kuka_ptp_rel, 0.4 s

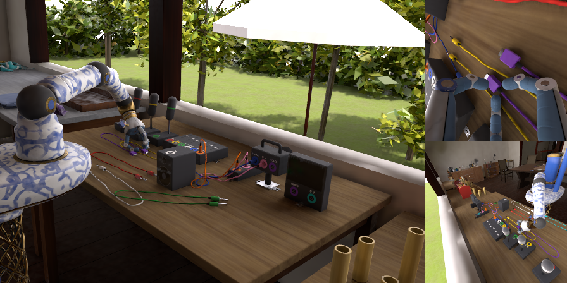R joints -28 77 13 50 -44 86 -36, 568 178 770, -4 -65 -76, 6 76 -65, 28, tips 0 -22 132, 19 10 132, -19 11 132. Torso joints 515. Base. Camera -426 -1255 1376, 67 68 -31, 72 -69 5

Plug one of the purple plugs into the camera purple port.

PTP_REL {A1 0.04, A2 0.78, A3 0.03, A4 -1.01, A5 0.12, A6 0.26, A7 -0.46}
GRIP(29.8)
SET_index({index_x 0.5, index_y 2.2, index_z 0.7})
